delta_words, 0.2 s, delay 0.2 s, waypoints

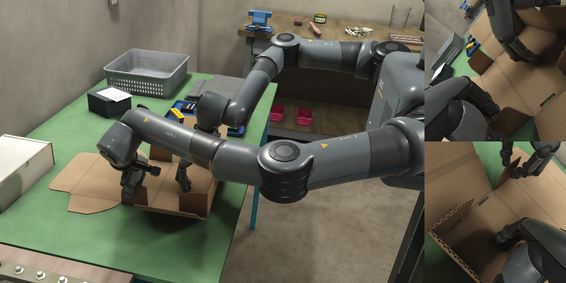R 11 647 930, 43 90 -3, -90 43 5, 90, tips 17 -7 123, 28 98 125, 6 99 125, -17 99 121. L -172 631 862, -17 98 4, -18 1 -98, 14, tips 16 -30 124, 25 -60 125, 6 -62 125, -14 -64 121. Base. Camera 1548, 2 49 87, 100 -5 0

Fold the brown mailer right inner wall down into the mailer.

R left 1 down 9 away 2 ccw 1 tipright 1 close 15t501515502i500501500m500500500r500500500 L left 4 down 10 away 1 tipaway 0 close 14t500493500i499509499m500508500r500506500 B500500500
